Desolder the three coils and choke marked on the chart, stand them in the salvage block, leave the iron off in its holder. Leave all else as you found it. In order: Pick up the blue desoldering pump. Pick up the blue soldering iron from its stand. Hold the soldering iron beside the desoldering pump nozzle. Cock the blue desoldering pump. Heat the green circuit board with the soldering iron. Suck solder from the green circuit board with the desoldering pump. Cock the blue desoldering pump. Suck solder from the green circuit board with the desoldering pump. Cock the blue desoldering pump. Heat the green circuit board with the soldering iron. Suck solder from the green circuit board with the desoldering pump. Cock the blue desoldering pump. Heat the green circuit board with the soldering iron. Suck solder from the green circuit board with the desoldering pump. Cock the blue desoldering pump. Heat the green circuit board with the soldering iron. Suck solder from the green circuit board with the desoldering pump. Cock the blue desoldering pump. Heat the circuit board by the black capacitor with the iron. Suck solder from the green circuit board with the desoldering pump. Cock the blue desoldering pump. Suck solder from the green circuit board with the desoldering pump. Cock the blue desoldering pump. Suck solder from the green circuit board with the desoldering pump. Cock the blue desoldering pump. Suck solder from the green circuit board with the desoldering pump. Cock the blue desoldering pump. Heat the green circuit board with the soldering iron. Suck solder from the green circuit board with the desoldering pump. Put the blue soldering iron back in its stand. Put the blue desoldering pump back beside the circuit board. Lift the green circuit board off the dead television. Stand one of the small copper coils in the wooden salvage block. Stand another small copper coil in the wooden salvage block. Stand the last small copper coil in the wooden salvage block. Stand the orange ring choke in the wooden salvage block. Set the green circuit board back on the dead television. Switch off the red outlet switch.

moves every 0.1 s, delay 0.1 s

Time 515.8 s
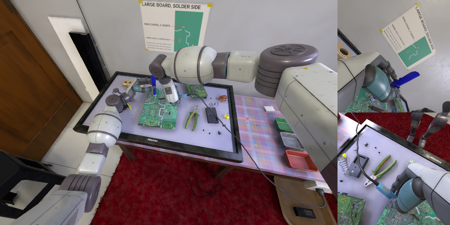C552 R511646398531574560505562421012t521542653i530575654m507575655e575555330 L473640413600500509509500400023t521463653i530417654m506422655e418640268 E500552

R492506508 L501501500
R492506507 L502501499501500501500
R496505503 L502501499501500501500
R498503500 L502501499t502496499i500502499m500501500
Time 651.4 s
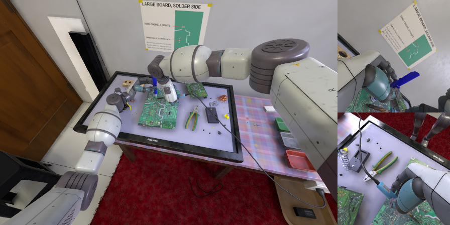C552 R509649402529574560509561421012t521542652i530575654m506575654e569553331 L474641414599505509509503400023t521464653i529418654m506423655e416638270 E500552

hold
hold
hold
hold
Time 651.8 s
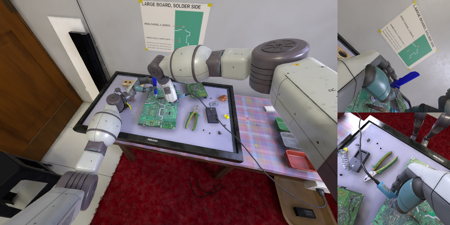C552 R509649402529574560509561421012t521542652i530575654m506575654e569553331 L474641414599505509509503400023t521464653i529418654m506423655e416638270 E500552

R504499499 L500504499
R507497498 L500506499
R507497499 L500506499
hold
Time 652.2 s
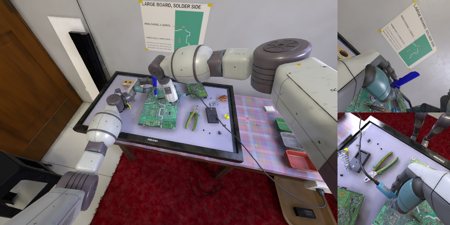C552 R511648402529574560509561421012t520542652i530575654m506575654e572553331 L474642414599505509509503400023t521464653i529418654m506423655e416638270 E500552

L500501500
hold
hold
L500501501t500492498i500504500m500503499
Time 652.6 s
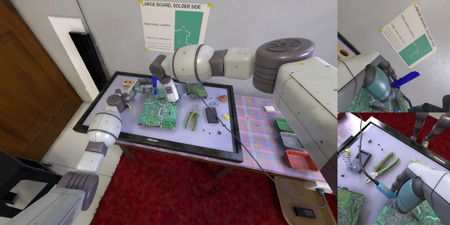C552 R511648402529574560509560421012t520542652i530575654m506575654e572553331 L474642414599504509509503400023t521464653i529418654m506423655e416638270 E500552

Lt501487497i500507499m500504498
Lt501485496i500509498m500505498
Lt501485496i500509498m500507498
Lt500486496
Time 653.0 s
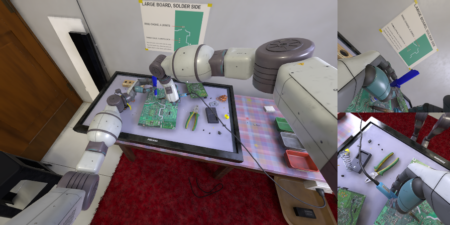C552 R511648402529574560509560421012t520542652i530575654m506575654e571553331 L474643414599505509509503400019t522461653i529420654m505423655e416638270 E500552

Lm501507497
hold
R502498499e501495500 L500496500
R506493498 L500489500
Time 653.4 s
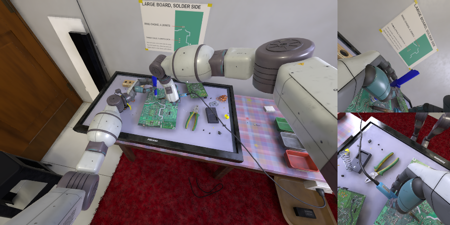C552 R511648402529574560509560421012t520542652i530575654m506575654e572552331 L474643414599505509509503400019t522461653i530420654m506423654e416638270 E500552

R509488497 L500483500
R510487497 L500481500
R508489498 L500484500
hold
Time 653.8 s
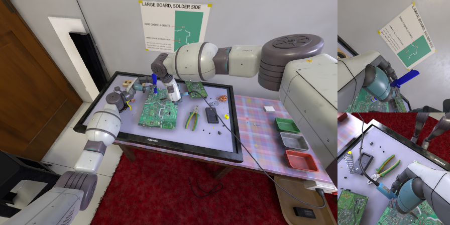C552 R515644401528574560510561421012t519542652i531575654m506576655e576549330 L474637414599505510509503400019t522461653i530420654m506423654e414637270 E500552

hold
Rt503528489m500490496
hold
hold
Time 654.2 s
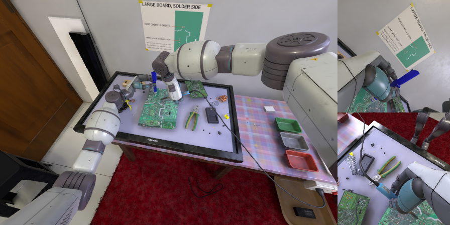C552 R515643400529574560510560421012t519542652i531575654m506576655e576549330 L474636414599505509509503400019t522461653i530420654m506423654e414637270 E500552

hold
L501499500
hold
hold
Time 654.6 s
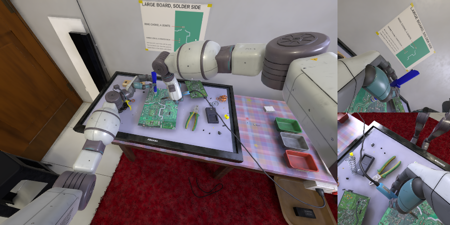C552 R515643401529574560510560421012t519542652i531575654m506576655e576549330 L474636414599505509509503400019t522461653i530420654m506423654e414637270 E500552

hold
R512484497 L500480499e487496501
R523470495 L501463499500501501500e480492503
R527464491499502501500 L506457496505504506500e480489507
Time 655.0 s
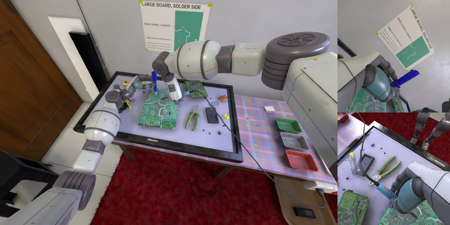C552 R518640399529574560510560421012t519542652i531575654m506576655e582545329 L474631414599504509509503400019t522461653i530420654m506423654e410636270 E500552

R522472487497505503500 L514468491509507510500
R516481487493509506500t504528489 L516476490512508513500
R511486488491513508500e518497494 L516480490512509513500
R508490487490515509500e516501494 L515480488512510513500
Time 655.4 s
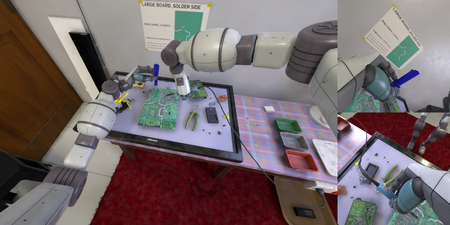C552 R525630395529578556502558418012t519542652i531575654m506576655e590542327 L478620411599516503501514401019t522461653i530420654m506423654e406633273 E500552

R507490485490516509500e517503493 L515482486512510513500
R507492483490516510500e519506492 L512483486512509513500
R507492484490516510500e520506491 L513484485512509513500
R508492484489516510500e521507490 L511486485512510513500
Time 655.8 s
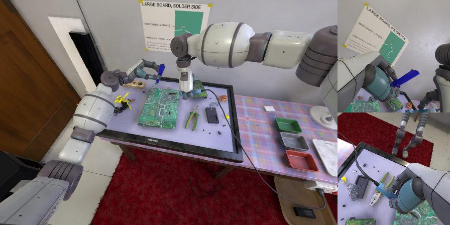C552 R529627388528589536474543413012t519542652i531575654m506576655e599543324 L484613405593536494482530406019t522461653i530420654m506423654e401628278 E500552

R508492484489515510500e520507490 L510488485512510513500
R508492483490515510500 L509490484512510513500t499486496
R508493483490516510500 L508491483512510513500
R508493482490516510500 L507493483511510513500
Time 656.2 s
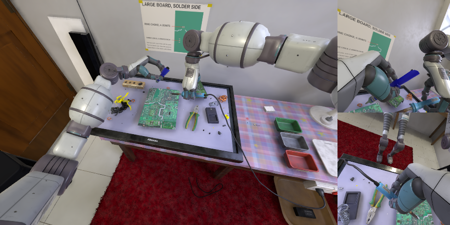C552 R531624380521596518452526417012t519542652i531575654m506576655e608546319 L488609399584554490464541416019t522461653i530420654m506423654e397623281 E500552

R508493483489515510500t505528489 L506494483511510513500
R509493484490515510500 L504495482511510513500
R509494483490516510500e525507484 L502495482511510513500
R509493483490516510500 L501497482511511513500
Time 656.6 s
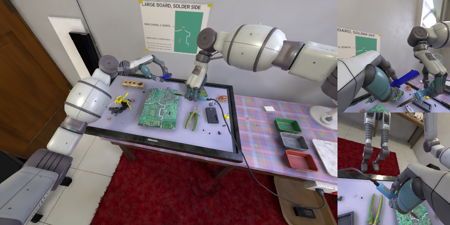C552 R534622372509600501432507427012t520542652i531575654m506576655e617550313 L489608391571570489446544429019t521461653i530420654m506423654e393619283 E500552

R509493483490515510500 L501499482511511513500
R509493483490515510500 L499499482511511513500
R509494483489515510500 L497501481510511513500
R510494484489515510500 L495501481510511513500
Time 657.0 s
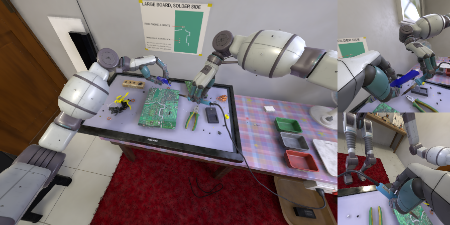C552 R536619366497599488420491441012t520542652i531575654m506576655e625552307 L489608385557582492430543443019t521461653i530420654m506423654e389615284 E500552

R512494485490516510500 L494502481510512513500
R513494486490516510500e526507473 L493503482510512513500
R514494488490516510500e525506472 L491503482510512513500
R515496490490515510500e523507472 L490504482509512513500
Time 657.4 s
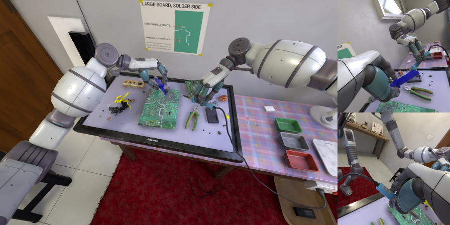C552 R541616358478594476411470465012t520542652i531575654m506576655e638557294 L485609377538592498414535464019t521461653i530420654m506423654e383610285 E500552

R517496491490515510500e522508472 L488505481509512513500
R518496492490515510500e521506472 L486506481509512513500
R519495494490516510500t506528489e520508471 L485505481509513513500
R521496496490516510500e518514469 L484505481508513513500
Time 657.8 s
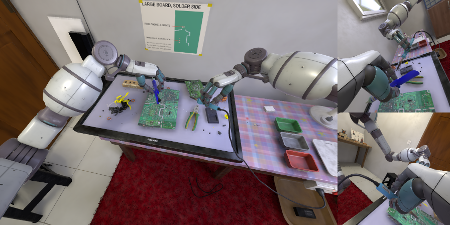C552 R547614355460587470411455489012t520542652i531575654m506576655e646559282 L480612370521598506404522483019t521461653i530420654m506423654e377605284 E500552

R522497497490515510500e516521467 L482506481507513514500
R524497499490515510500e514523467 L480506481507513514500
R523497499490515510500e513523466 L481505483506512512500
R524497499490516510500e512521465 L487503489504508508500
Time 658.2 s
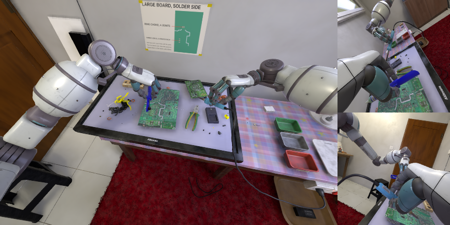C552 R555612354442576469418444514012t520542652i531575654m506576655e652568269 L471614362505599515400504502019t521461653i530420654m506423654e371600283 E500552

R524497499490516510500e511519465
R524497499490516510500e510516466
R523498499490515510500e509515466
R523497499490515510500e508514466 L500500500
